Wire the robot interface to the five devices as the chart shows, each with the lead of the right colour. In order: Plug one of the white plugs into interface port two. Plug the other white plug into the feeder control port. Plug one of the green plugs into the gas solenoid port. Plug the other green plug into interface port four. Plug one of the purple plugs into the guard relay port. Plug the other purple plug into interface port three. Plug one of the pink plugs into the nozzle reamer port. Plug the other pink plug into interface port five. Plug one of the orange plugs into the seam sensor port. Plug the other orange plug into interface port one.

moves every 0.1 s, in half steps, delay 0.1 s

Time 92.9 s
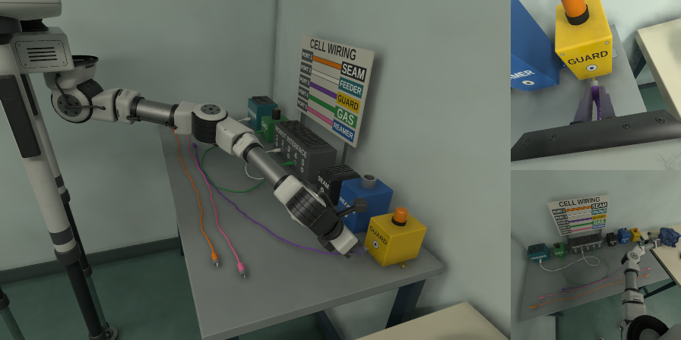C528 R567637404568569523532500405013e469577457

R520496505
R518500504
R515500505
R516498508
R520500509
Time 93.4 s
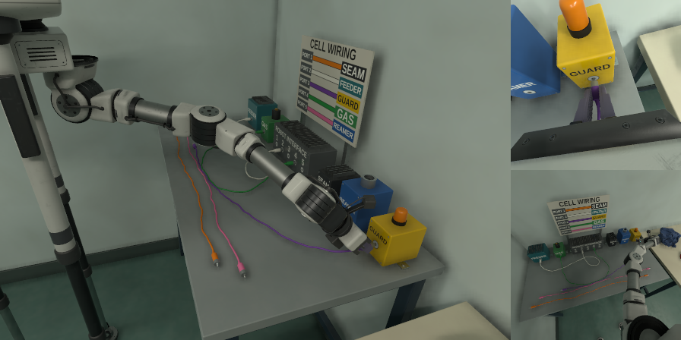C528 R571636405567570524533500406013e468577454

R523500508
R524500510
R518500508
hold
hold
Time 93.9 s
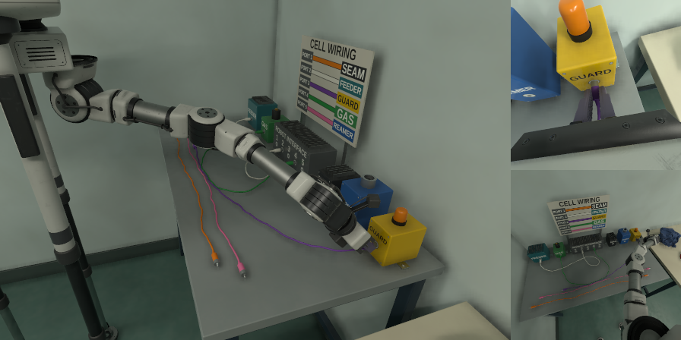C528 R573636406566571524533500406013e468578451

hold
hold
R509500505
R501500503
R497500501
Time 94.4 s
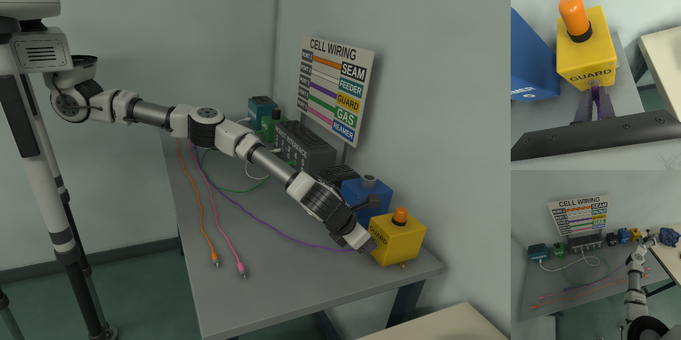C528 R573636406567570524533500406013e468578453

R496500501
hold
hold
hold
R496498499
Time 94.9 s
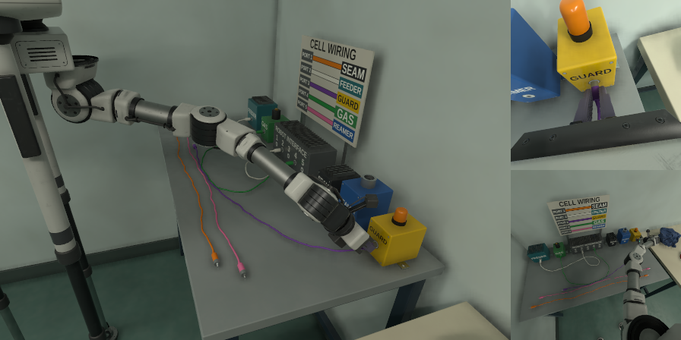C528 R573636406568569523533500405013e468578454

hold
R496498499502500501519
hold
hold
hold
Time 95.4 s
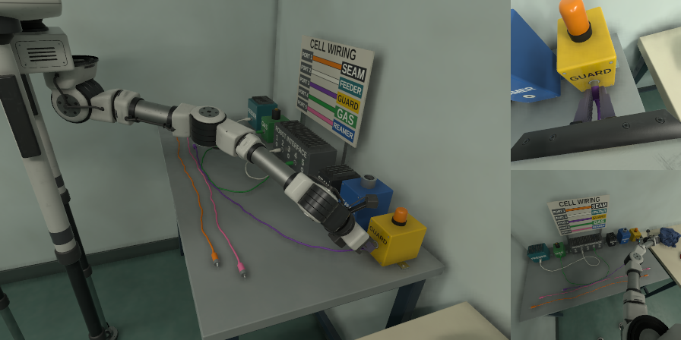C528 R573636406568569523532500405014e468578454

hold
hold
hold
hold
R492482497
R480462495
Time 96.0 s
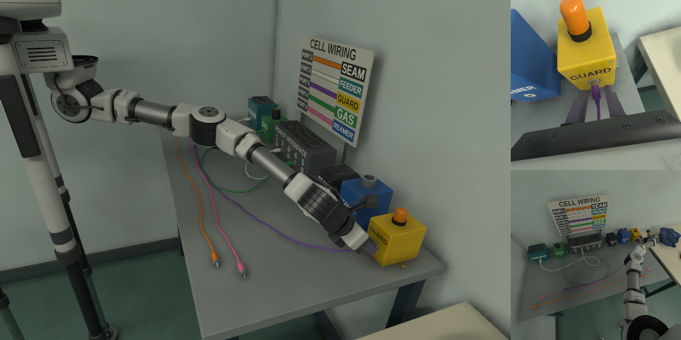C528 R572635406568569524533501405032e468577454

R457446490498498499500
R435446493500496500500
R419458521500488500500
R413474557500480500500
R416492586499474502500e500476589
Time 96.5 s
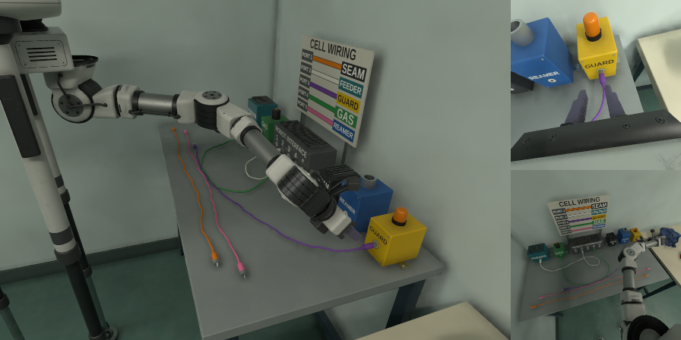C528 R556624409567569528539500408032e470569470

R422498594501472503500e493480582
R424502599501472503500
R424502599499472502500
R424504601499470502500
R426504602502470501500
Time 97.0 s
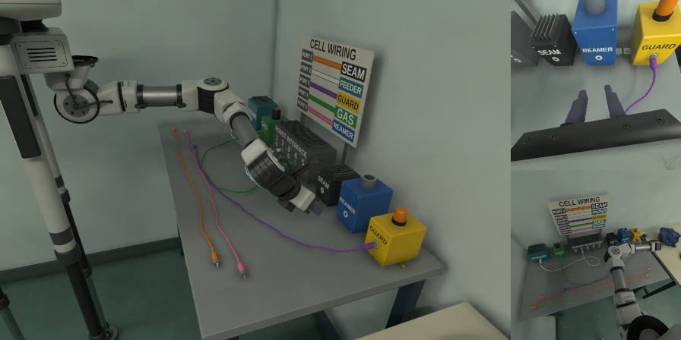C528 R537624433558569542559499419032e467566491

R426504600502470501500
R424504599501470503500e476468566
R424504599499470502500e474438559
R424502601501470503500e469422553
R422504600501470503500e465440554
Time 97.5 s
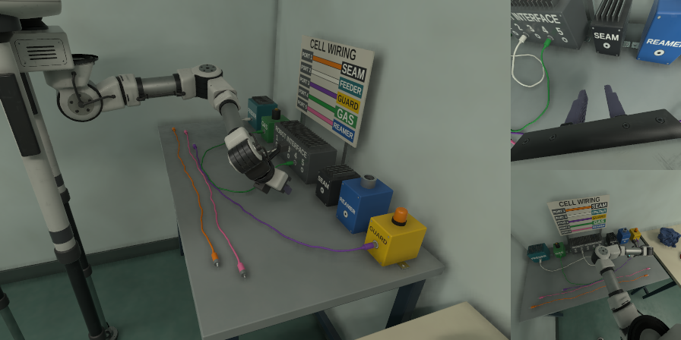C528 R519625458547569555577499436032e461556507

R424504601501470503500e462458557
R424502599499470502500e458452555
R424504599499470502500e457460553
R424502599500470500500e451472557
R422504598502472501500
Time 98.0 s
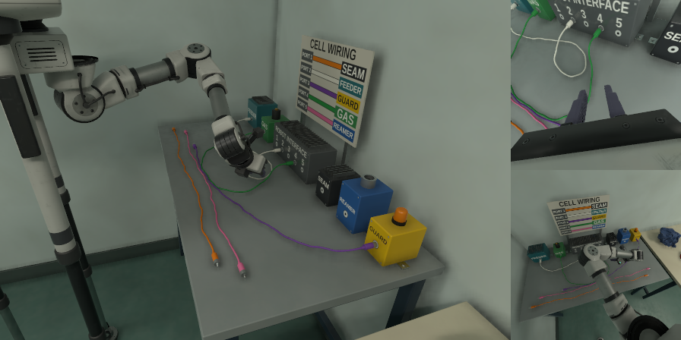C528 R500625483532569565590499456032e450546521

R423502596501472503500
R425502597499472502500
R426502595500470500500
R425504597500470500500
R426502595500472500500
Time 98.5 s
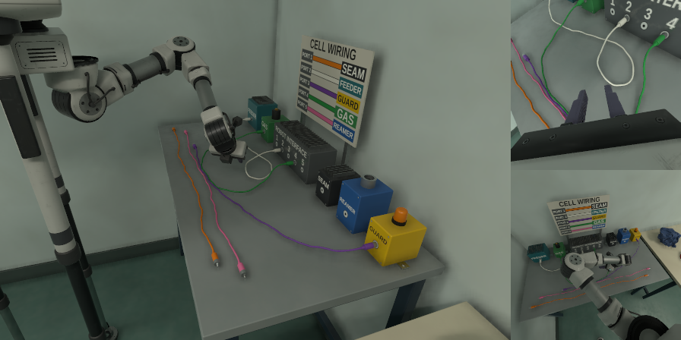C528 R482626507515569570598500479032e434543537

R426502595500472500500
R426502595502472501500
R426502595501472503500
R426504595499472502500
R426506595500472500500
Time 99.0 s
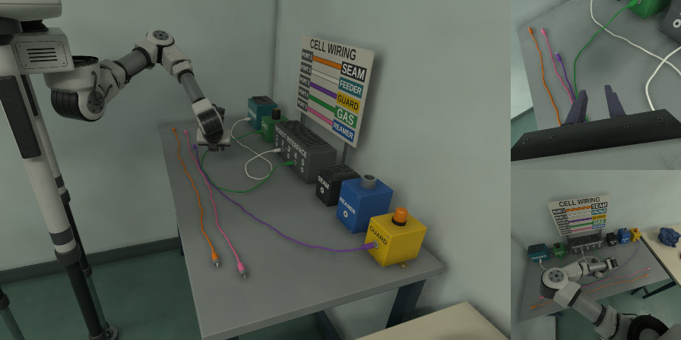C528 R463627532497570572600500503032e412540549

R426510595500472500500e414486524
R426514593500472500500e420488517
R430520588500474500500e417512521
R437526580500476500500e420538524
R452524562500482500500e439536517
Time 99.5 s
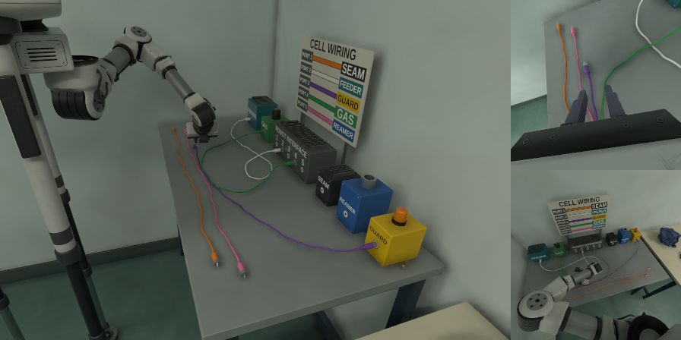C528 R445631555481570569596500526032e391541555

R467516542500488500500
R485508520
R495502509
hold
hold
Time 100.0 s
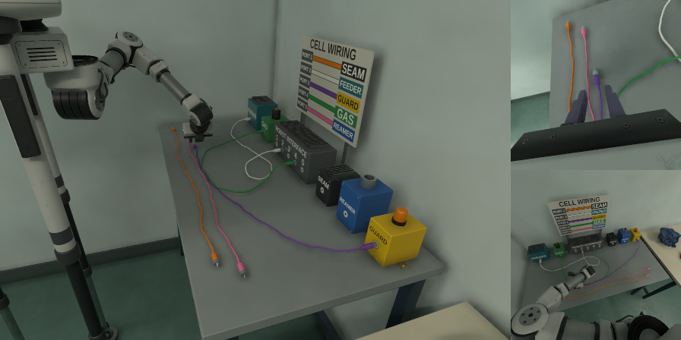C528 R441633561477570568595500531032e385543556

hold
hold
hold
R501500498
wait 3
R497506516
R493514533500498500500
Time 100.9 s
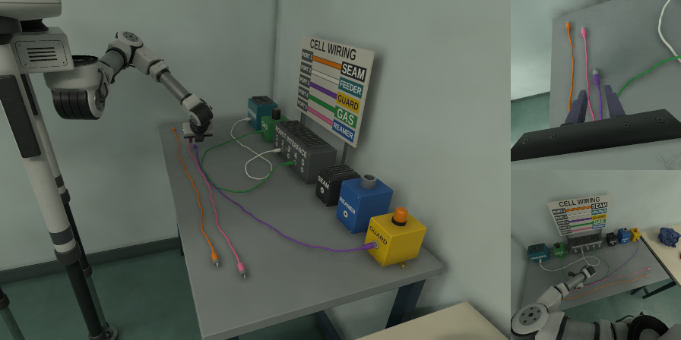C528 R441633562478570568595500531032e385544556

R489522551
R488526555
R490526543
R496524524
R499522510
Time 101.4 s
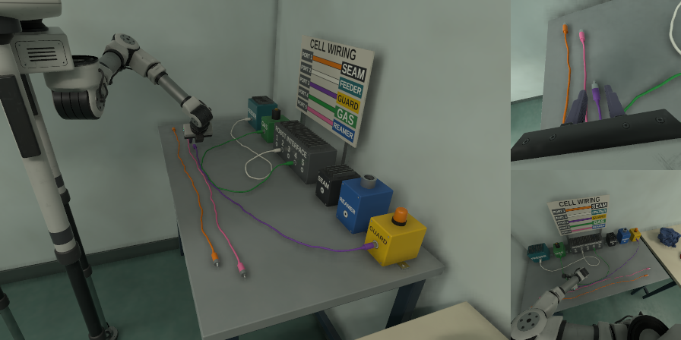C528 R439639573477570568595500532032e382546557

R501520504
R500520500
R500520500
R500514500
hold
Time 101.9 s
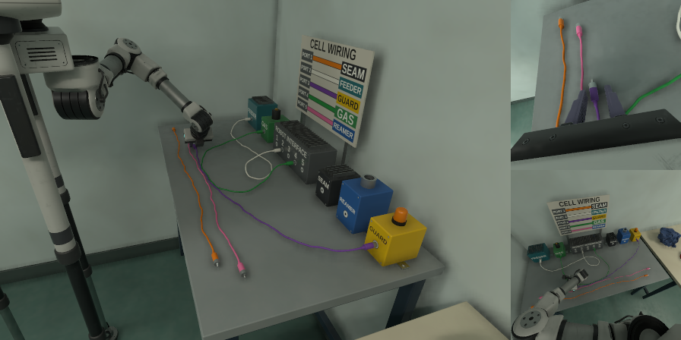C528 R439644573477570568595500532032e382550557

hold
R500500500500500500468
hold
R500500500
hold
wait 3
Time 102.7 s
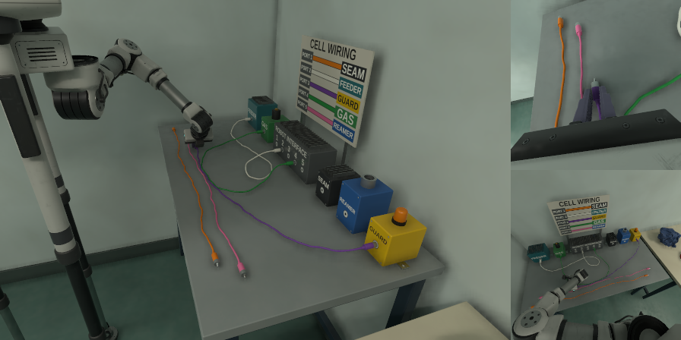C528 R439644573477570568595500532014e383550557

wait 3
R500480500
R500458500500502500500
R500432500500512500500e461458491
R504418499501522498500e445458488
R518420491501532498500e448464487
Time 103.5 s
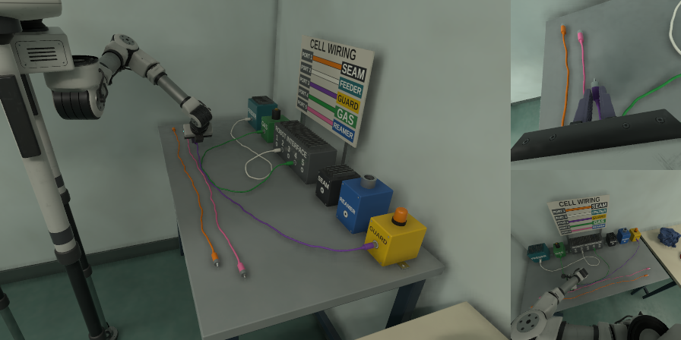C528 R439634573480570569596500527014e376543556

R536432481502538501500e460484493
R555458470502540501500e488498498
R569476464500538500500
R577490459500538500500
R581496454500540500500
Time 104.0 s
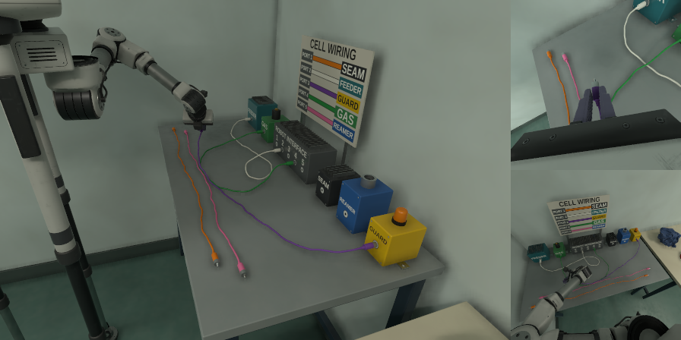C528 R451622566503569572600500496014e375540555

R581500454498540499500
R581500454498540499500
R582502452498538499500e540500501
R582502450501538498500e544504500
R582504452501540498500e540504499
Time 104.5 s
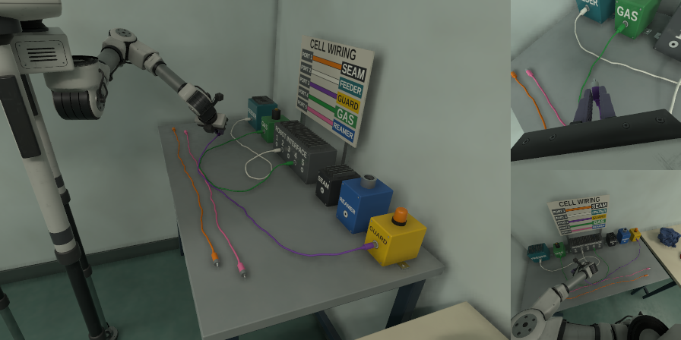C528 R471622554526570566593500463014e385541555

R582506452498540499500e539506498
R579508453498540499500e537508498
R580510451498540499500e539514498
R580516451500540500500e540518499
R582518452500538500500e546518496
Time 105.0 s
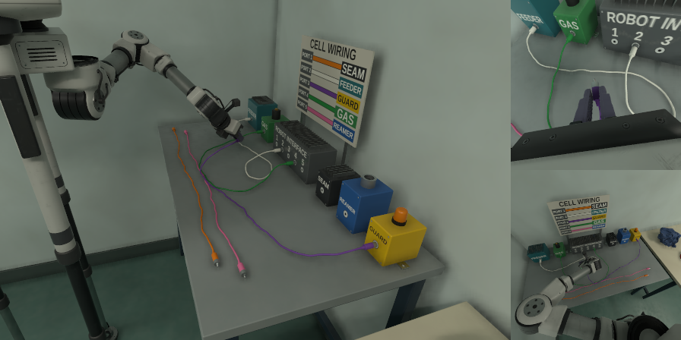C528 R491624542547570553575500433014e396544554

R582522452498538499500e544520496
R579524453498538499500e542522495
R574526464498536499500e538520494
R567526476500532500500e534518494
R561526493501526498500e527520496
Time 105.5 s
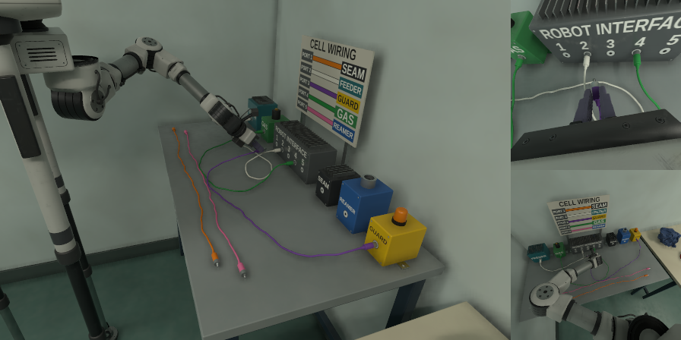C528 R511630531561571535550500413014e406549553

R556526504501522498500e525518496
R547526512498518499500
R536520512498514499500
R521512507
R508504503500504500500
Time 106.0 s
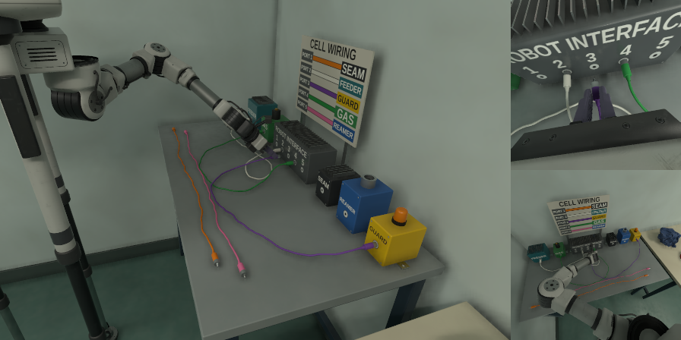C528 R523636532567570525535500406014e411553552

hold
R499498502
hold
hold
hold
R511498504
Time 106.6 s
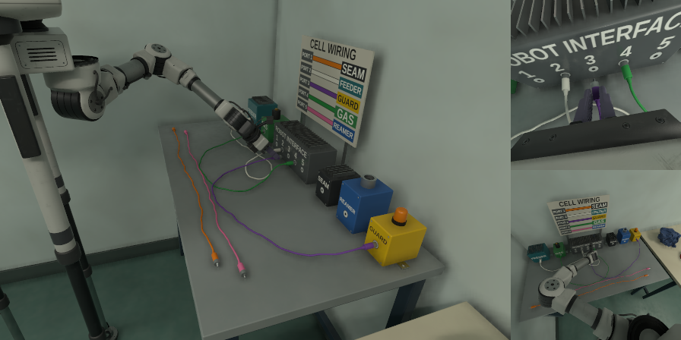C528 R524636532567570524534500406014e411552552

R525496506
R527496507
R521498505
R517500506
R519500506e515494492
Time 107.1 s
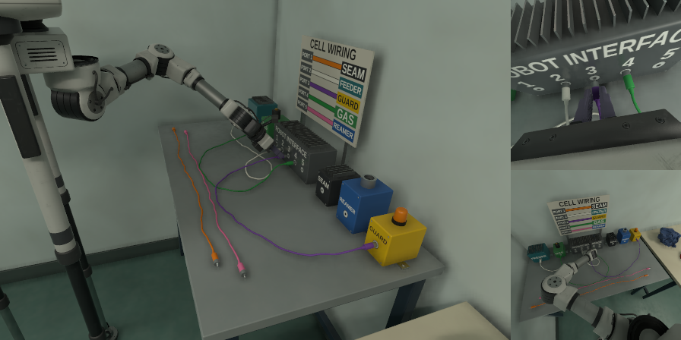C528 R529635533567571524534500406014e415553550

R520500509
R522500510
hold
hold
R511498506
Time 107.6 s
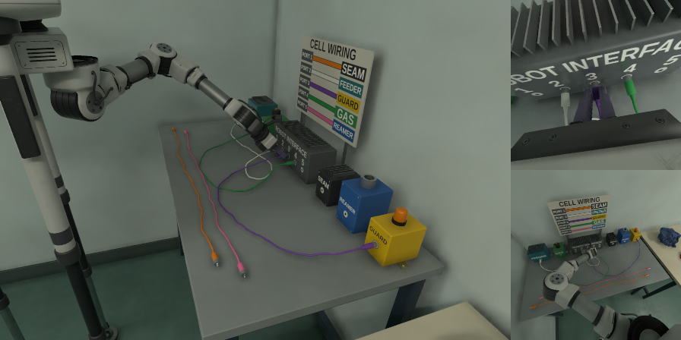C528 R531635534566572523534500406014e417551549

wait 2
R505498504
R501498503
R497498501
hold
R497498501
hold
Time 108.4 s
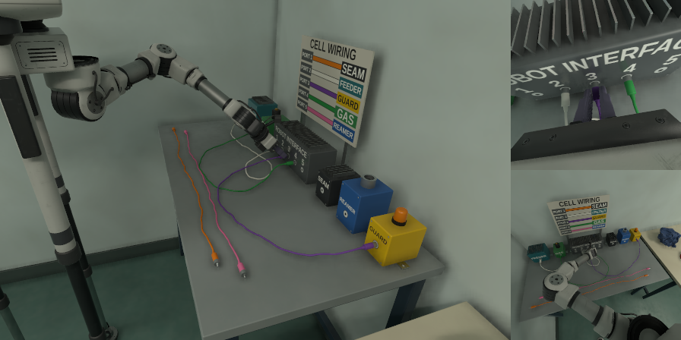C528 R531635534567570524534500406014e416552550

hold
R497498501500500500518
hold
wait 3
R498500499
hold
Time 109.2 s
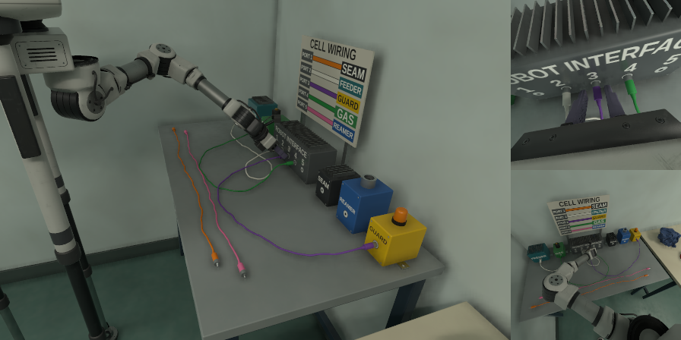C528 R530635534567570524534500406032e416552550

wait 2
R492482497
R482464492
R461448485e467454504
R443448470500504500500e454450506
R440458442500516500500e454454504
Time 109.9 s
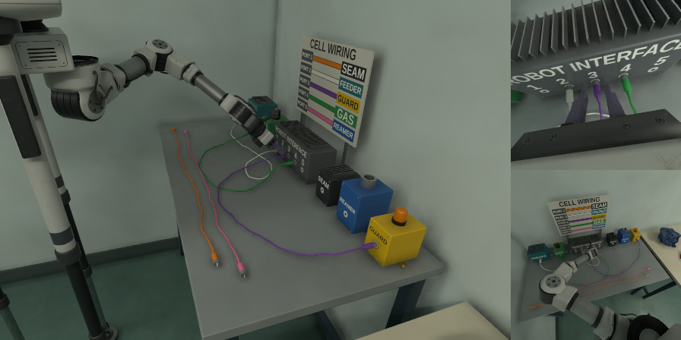C528 R525628532567570524534500406032e410544551

R448476411500528500500e461486508
R462490392500536500500e473512512
R472500389500540500500e489518509
R476502389500542500500e504502499
R477504387500542500500e511496498
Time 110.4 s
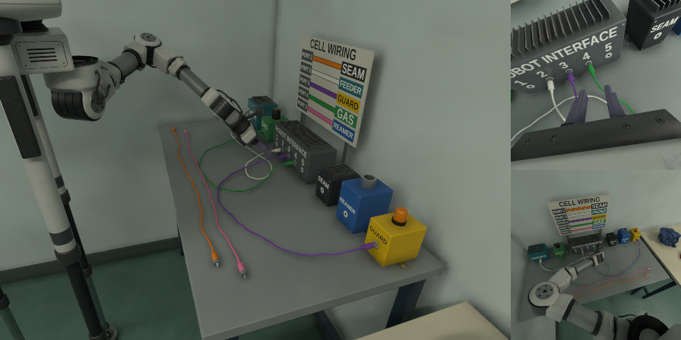C528 R514623509571570506508500400032e404544552

R477506387498542499500e519496494
R476506389498542499500e524496491
R476506390500540500500e528496491
R476504389500542500500e534498488
R476504390500542500500e535512489
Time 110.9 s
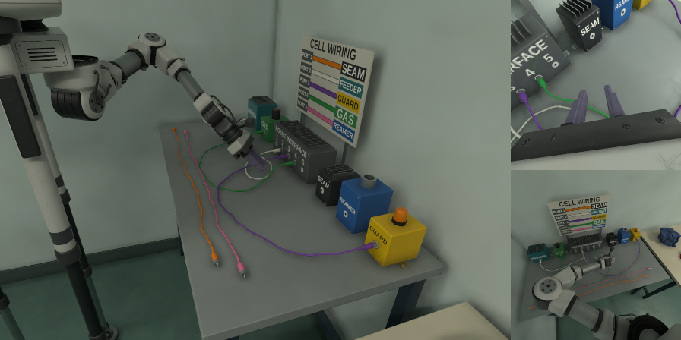C528 R508625481568570480472500404032e411543550

R476504390498542499500e538512487
R474504390498540499500e547502480
R474504390498540499500e557488469
R474504390500540500500
R476504390500542500500
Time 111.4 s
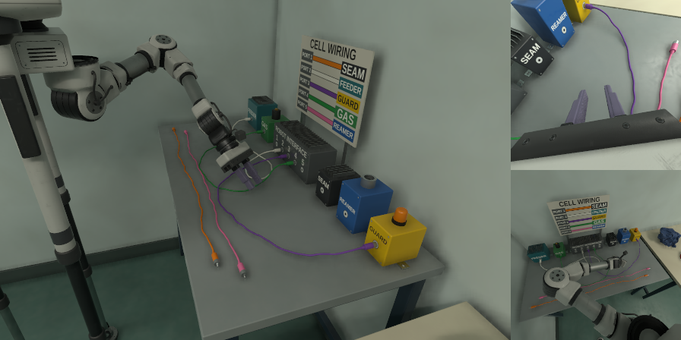C528 R501626453558570457440500420032e423543544

R476506390500542500500
R473508392498542499503e569476441
R473514392498540499500e572478431
R475518392500540500500e575480422
R476522397500538500500e572484417
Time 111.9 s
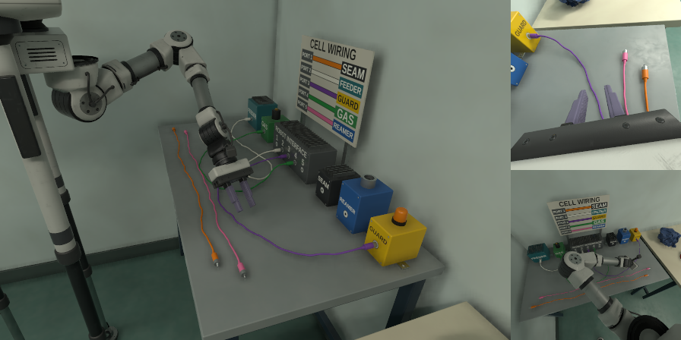C528 R495628425539569440416500446035e441538528

R477524406500536500500e564484416
R481522426500528500500
R488516449500520500500
R493508477
R498502493
